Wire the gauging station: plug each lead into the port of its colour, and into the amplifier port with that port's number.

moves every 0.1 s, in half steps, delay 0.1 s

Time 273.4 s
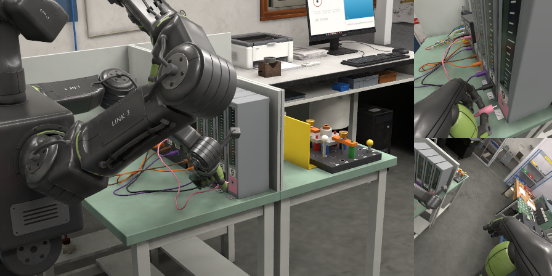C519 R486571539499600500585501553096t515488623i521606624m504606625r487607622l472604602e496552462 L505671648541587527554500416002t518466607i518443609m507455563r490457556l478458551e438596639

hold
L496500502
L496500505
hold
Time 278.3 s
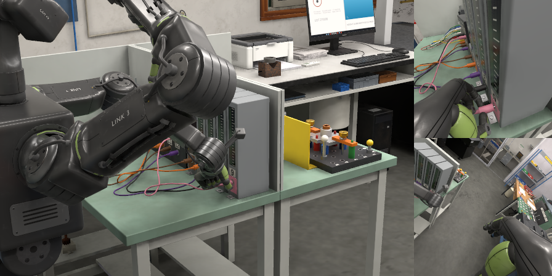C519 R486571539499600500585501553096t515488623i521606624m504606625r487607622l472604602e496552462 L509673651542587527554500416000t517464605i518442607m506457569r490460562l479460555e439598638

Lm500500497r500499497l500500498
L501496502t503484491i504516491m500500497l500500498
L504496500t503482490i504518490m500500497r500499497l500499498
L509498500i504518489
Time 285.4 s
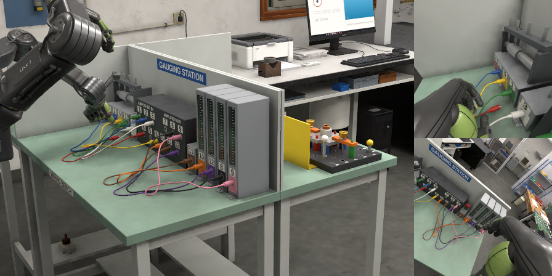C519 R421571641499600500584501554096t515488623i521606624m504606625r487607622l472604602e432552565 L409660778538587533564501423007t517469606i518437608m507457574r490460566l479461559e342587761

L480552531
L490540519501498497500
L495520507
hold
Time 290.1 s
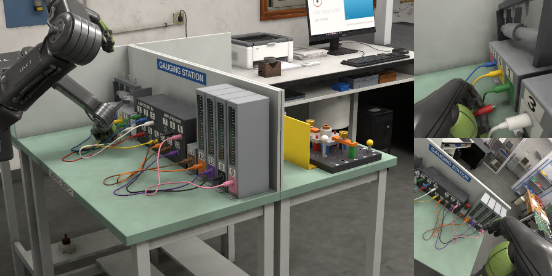C519 R421571641499600500584501554096t515488623i521606624m504606625r487607622l472604602e432552565 L409681793528587541566514426003t517467607i518441608m507457574r490460566l479461559e351601758

L497500499t501497498i501505498m500500499r500500499l500500499
Lt501491495i502510495m500500497r500500497l500500497
L497492499t501487493i502513493e495502503
L496482497t501491496i502509495m500500497r500500497l501500497e488502507
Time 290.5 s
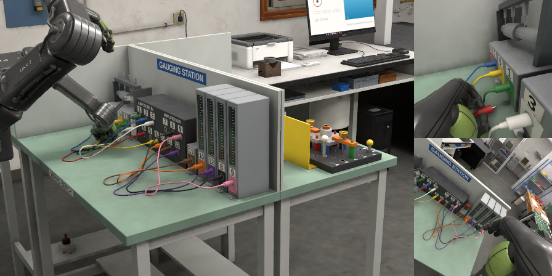C519 R421571641499600500584501554096t515488623i521606624m504606625r487607622l472604602e432552565 L409681793528587541566514426002t518466606i519443608m507457572r490460564l479461557e351601757

L494472494t501492497i500508496m500500497r500500497
L494462492t501494497i497506497m500500497r500500497l501499498
L493458490i499507497m500500497r500500497l500500498
L492462489t501493497i500508496m500500497r500500497l500500498
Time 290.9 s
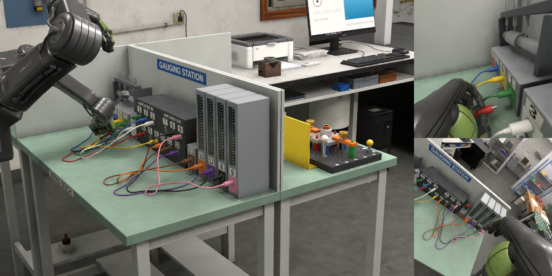C519 R421571642499600500584501554096t515488623i521606624m504606625r487607622l472604602e432552565 L408675791528587541566514426001t517466606i519443608m507457568r490460561l479460555e348599759

L494478492t501492496i501509495m500500497l500500498
Lt501490495i502510494m500500497r500499498l500499498
Lt501492496i502509495m500499498
Lt501494497i502507496m500499498l500499499
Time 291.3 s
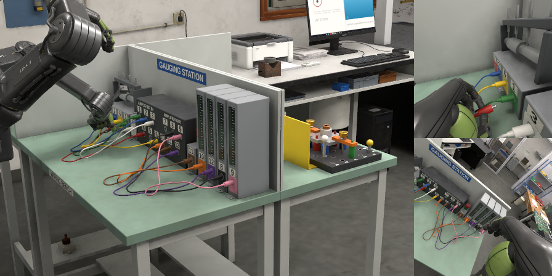C519 R421571641499600500584501554096t515488623i521606624m504606625r487607622l472604602e432552565 L407672790528587541566514426001t517466606i518443608m507456564r491460558l479460552e346596760

Li501507496r499499499l500499499
L499498498m500499499
Lr499499499
L497498499
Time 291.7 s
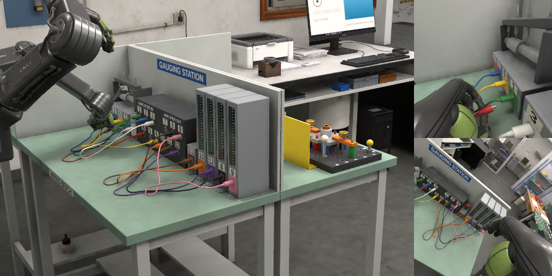C519 R421571641499600500584501554096t515488623i521606624m504606625r487607622l472604602e432552565 L407672790528587541566514426002t518466606i518443608m507455563r490459557l478459551e346596760

L485480506499502503500
L466460518496504505500r500498499
L441456534494504506500
L422468549495504507500
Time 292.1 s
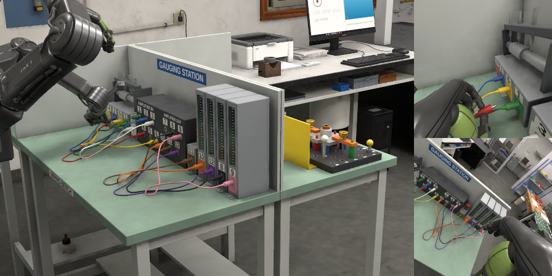C519 R421571641499600500584501554096t515488623i521606624m504606625r487607622l472604602e432552565 L403667793527588539564514424002t518466606i518443608m507455562r490457556l478459551e342593761

L421482565495506507500
L429490579495506507500
L442498588496506509500e439514510
L456504592496506509500e464516505
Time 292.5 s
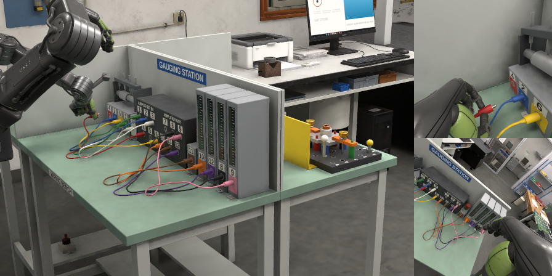C519 R421571642499600500584501554096t515488623i521606624m504606625r487607622l472604602e432552565 L387664808524591534560514421002t518466606i518443608m507455562r490457556l478459551e325590766

L485516587496506509500t500493497e507516501
L516524577497504506500t500492496i502509495
L535528554496504505500t500490495i502510494
L539524534497504504500t501489494i502511493
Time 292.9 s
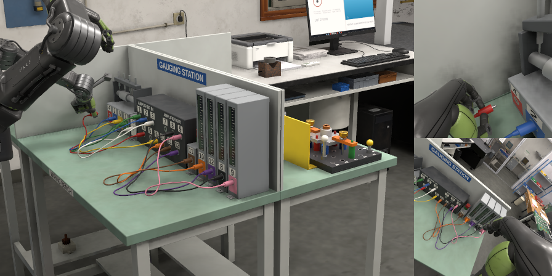C519 R421571642499600500584501554096t515488623i521606624m504606625r487607622l472604602e432552565 L385668824520593530557514419002t518466606i518443608m507455562r490457556l478459551e325594766

L526512515t501488494i503512493
L511502503t501486493i503513492
Lt501489495i502511494
Lt500493497i501507496
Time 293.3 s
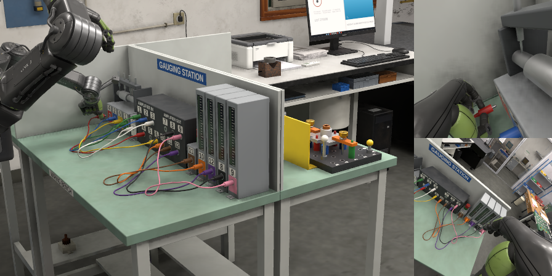C519 R421571642499600500584501554096t515488623i521606624m504606625r487607622l472604602e432552565 L390672830519594529555514418002t518466606i518443608m507455562r490457556l478459551e332597765

Lt500494497
L491498491
L478498485
L469496480
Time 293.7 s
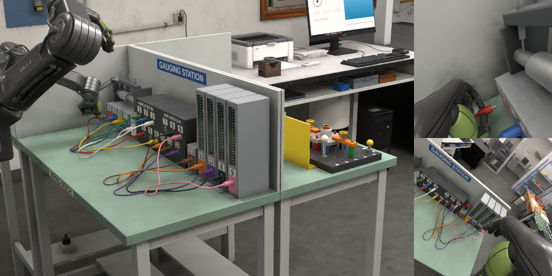C519 R421571642499600500584501554096t515488623i521606624m504606625r487607622l472604602e432552565 L389672828519594529555514418002t518466606i518443608m507455562r490457556l478459551e332597765

L469496480
L479498486
hold
hold
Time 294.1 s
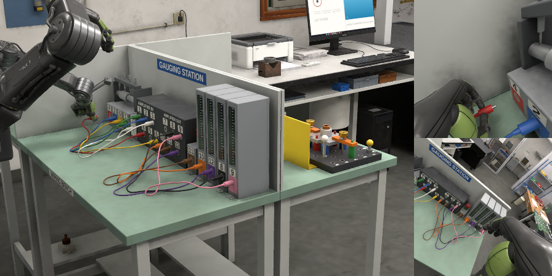C519 R421571642499600500584501554096t515488623i521606624m504606625r487607622l472604602e432552565 L384671826519594529555514418002t518466606i518443608m507455562r490457556l478459551e325596766

hold
L509496504500502500500
L519496510501504497500
L525498514503506496500
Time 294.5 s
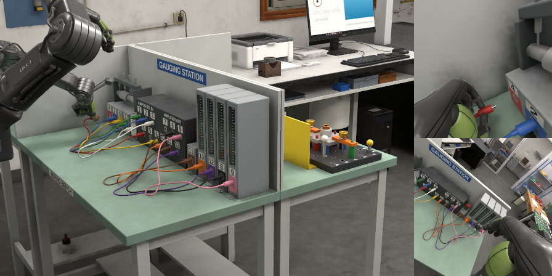C519 R421571642499600500584501554096t515488623i521606624m504606625r487607622l472604602e432552565 L385672826519594529555514417002t518466606i518443608m507455562r490457556l478459551e326596766

L524498515503506496500
L524498515503506496500
L523498513503504496500
L519498510
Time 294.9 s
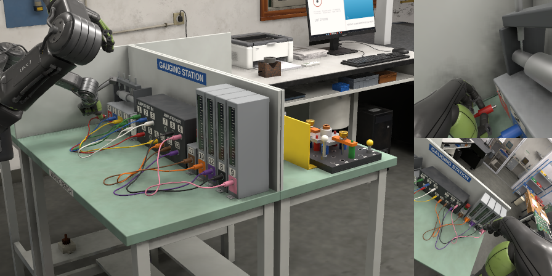C519 R421571642499600500584501554096t515488623i521606624m504606625r487607622l472604602e432552565 L391672830523593529551514415002t518466606i518443608m507455562r490457556l478459551e330597765

L516496509501502497500
L513496507
L510496502
L509496500t501493497
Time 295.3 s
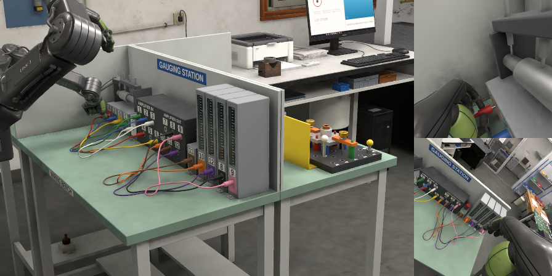C519 R421571642499600500584501554096t515488623i521606624m504606625r487607622l472604602e432552565 L394672832525592529551514415002t517466606i518443608m507455562r490457556l478459551e333599764

Lt501492496i502509495
Lt501490495i502510494
L504496498t501489494i502511493
Lt502488494i503512493
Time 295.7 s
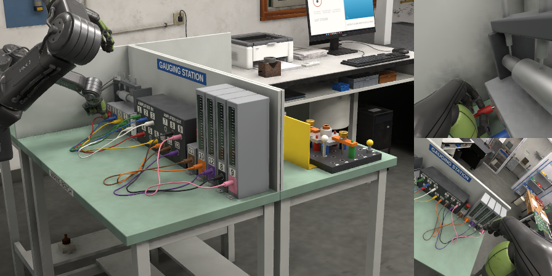C519 R421571642499600500584501554096t515488623i521606624m504606625r487607622l472604602e432552565 L394672832525592530551514415002t517466606i518443608m507455562r490457556l478459551e334599764

Lt502487493i503513492
hold
L508496498t502487493i502514491
L511496499
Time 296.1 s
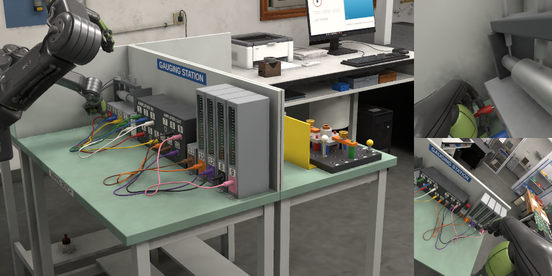C519 R421571642499600500584501554096t515488623i521606624m504606625r487607622l472604602e432552565 L395672832525592530551514415002t517466606i518443609m507455562r490457556l478459551e334599764

L513496500
L513494500
L513496500
hold
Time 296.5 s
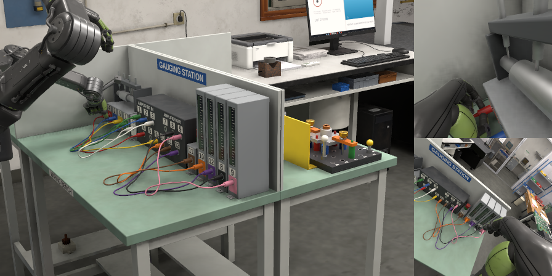C519 R421571642499600500584501554096t515488623i521606624m504606625r487607622l472604602e432552565 L395672833525592530551514415002t517466606i518443609m507455562r490457556l478459551e335599764

hold
hold
L503496496500500500500t501493497i501508496
L499496498t500499500i500501500
Lt500502500i500498500
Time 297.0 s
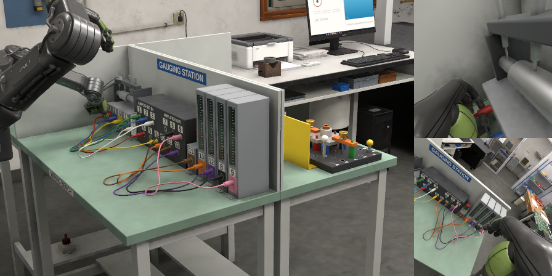C519 R421571642499600500584501554096t515488623i521606624m504606625r487607622l472604602e432552565 L396672833525592530551514415002t517466606i518443609m507455562r490457556l478459551e336600764

L499498498t500504501i500496500
L495502496505500493500t500504501
L493504490510500485500t500504501
L491504491511500483500t500503500
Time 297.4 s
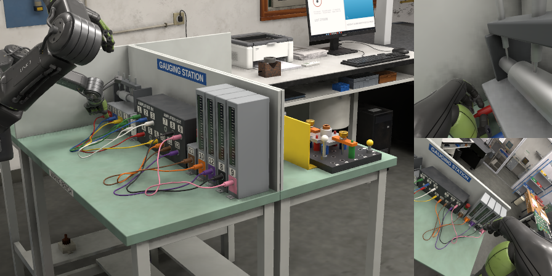C519 R421571642499600500584501554096t515488623i521606624m504606625r487607622l472604602e432552565 L396672833525592530551514415005t516468606i518440609m507455562r490457556l478459551e334599764

L491504491509500486500
L495502491505500493500t499503500
L500500496503500496500t499503500
L501498497
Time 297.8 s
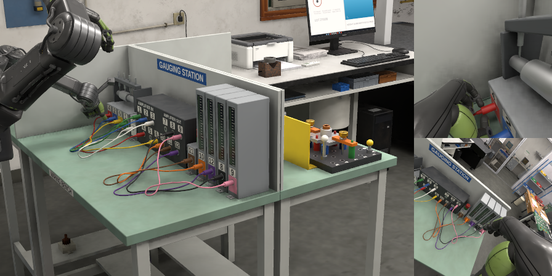C519 R421571642499600500584501554096t515488623i521606624m504606625r487607622l472604602e432552565 L394673832535586537553514416008t517470606i518439609m507455562r490457556l478459551e330600765

hold
L498494496t501502500
L488482490
L477470483t501501500
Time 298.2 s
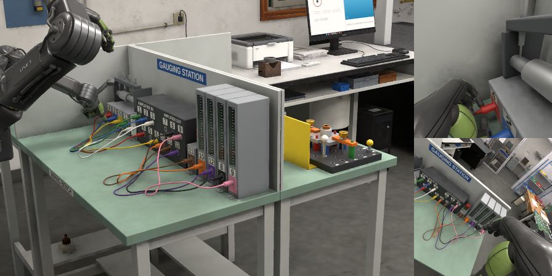C519 R421571642499600500584501554096t515488623i521606624m504606625r487607622l472604602e432552565 L394673832536586537553514416010t516471606i518439609m507455562r490457556l478459551e329600765

L463458470
L456450460t500497500i499498500m500501505r500501502l501502502e437466504
L453446450i499498499m500501506r500502506l500502505e428466502
L454444443i500499499m500500506r500501504l500501504e427474498
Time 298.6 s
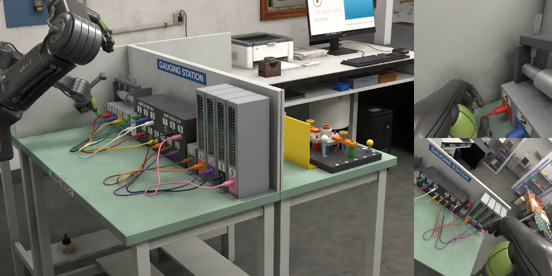C519 R421571642499600500584501554096t515488623i521606624m504606625r487607622l472604602e432552565 L388665826536586537553514416010t517471606i518438609m507455564r490457556l478459551e319594767

L455444438m500500506r500503504l500499504e432482496
L455444438m500501505r500502504l501500504e433488493
L455444438m500501504l501501504e434490490
L458446443t501500501
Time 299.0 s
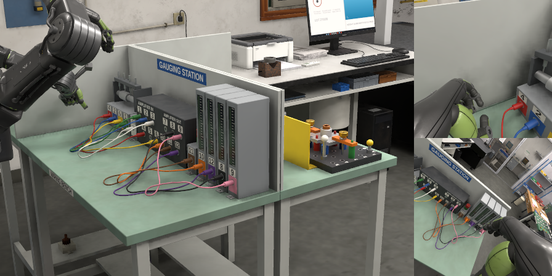C519 R421571642499600500584501554096t515488623i521606624m504606625r487607622l472604602e432552565 L378653814536586537553514416008t517469606i518437608m507456572r490461562l478460557e303590766

L466456453r500499502
L476468468
L488482482t500499500
hold
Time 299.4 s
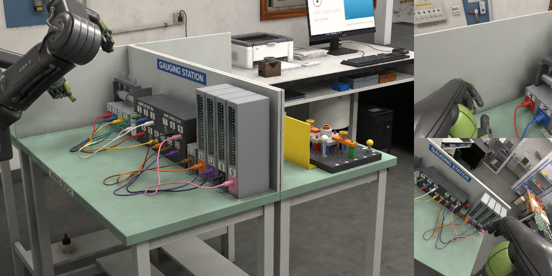C519 R421571642499600500584501554096t515488623i521606624m504606625r487607622l472604602e432552565 L371645805536586537553514416008t518469607i518437608m507457574r490460565l479461559e293590764

hold
hold
hold
hold
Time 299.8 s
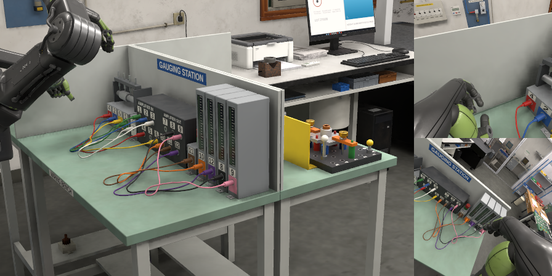C519 R421571642499600500584501554096t515488623i521606624m504606625r487607622l472604602e432552565 L370643804535586537553514416007t518469607i518437608m507457574r490460566l479461559e292590764

hold
hold
hold
hold
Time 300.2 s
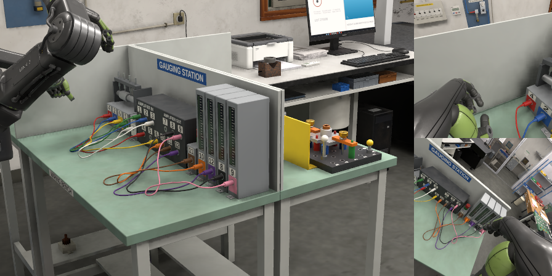C519 R421571642499600500584501554096t515488623i521606624m504606625r487607622l472604602e432552565 L370643804535586537553514416007t518469607i518437608m507457574r490460566l479461559e292590764

hold
hold
hold
hold
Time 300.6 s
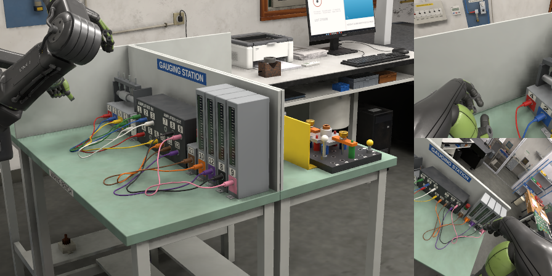C519 R421571642499600500584501554096t515488623i521606624m504606625r487607622l472604602e432552565 L370643804535586537553514416007t518469607i518437608m507457574r490460566l479461559e292590764

done
